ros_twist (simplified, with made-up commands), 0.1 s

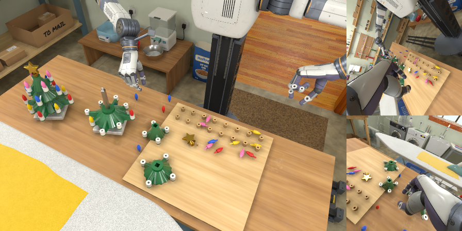R 504 -165 167, -6 33 -94, 99 17 0, 13, tips 15 27 124, 15 67 125, 6 44 74, -10 40 66, -22 39 59. L 458 380 303, 32 -13 -94, 35 94 -1, 11, tips 15 -29 125, 15 -65 126, 6 -43 74, -10 -40 66, -22 -39 60. Base. Camera 1127 301 843, -59 -31 -74, -46 89 0

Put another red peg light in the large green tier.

right_twist: {linear: {x: -0.082, y: 0.150, z: -0.147}, angular: {x: -0.05, y: -0.01, z: 0.26}}
right_gripper: {position: 0.013}
right_thumb: {thumb_x: 0.000, thumb_y: 0.000, thumb_z: 0.000}
right_index: {index_x: 0.000, index_y: 0.000, index_z: 0.000}
right_middle: {middle_x: 0.000, middle_y: 0.000, middle_z: 0.000}
right_ring: {ring_x: 0.000, ring_y: 0.000, ring_z: 0.000}
right_little: {little_x: 0.000, little_y: 0.000, little_z: 0.000}
left_twist: {linear: {x: 0.000, y: 0.000, z: 0.000}, angular: {x: 0.00, y: 0.00, z: 0.00}}
left_gripper: {position: 0.011}
left_thumb: {thumb_x: 0.000, thumb_y: 0.000, thumb_z: 0.000}
left_index: {index_x: 0.000, index_y: 0.000, index_z: 0.000}
left_middle: {middle_x: 0.000, middle_y: 0.000, middle_z: 0.000}
left_ring: {ring_x: 0.000, ring_y: 0.000, ring_z: 0.000}
left_little: {little_x: 0.000, little_y: 0.000, little_z: 0.000}
cmd_vel: {linear: {x: 0.000, y: 0.000}, angular: {z: 0.00}}
